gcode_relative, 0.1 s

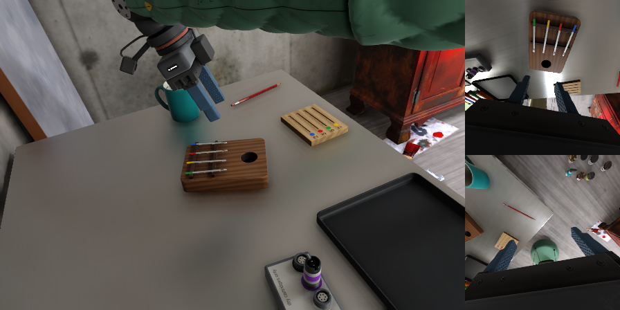R 896 -164 1146, 0 0 -100, 0 -100 0, 110. L 928 274 1023, -38 -6 -92, 14 -99 1, 50. Camera 744 758 1314, 25 -74 -62, -97 -24 -11

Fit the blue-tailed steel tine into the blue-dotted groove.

T1 G91 G1 X0.1 Y-0.9 Z-0.3
T2 G91 G1 X14.1 Y-10.0 Z-12.0 A-0.1 B2.0 C0.9 S50.0
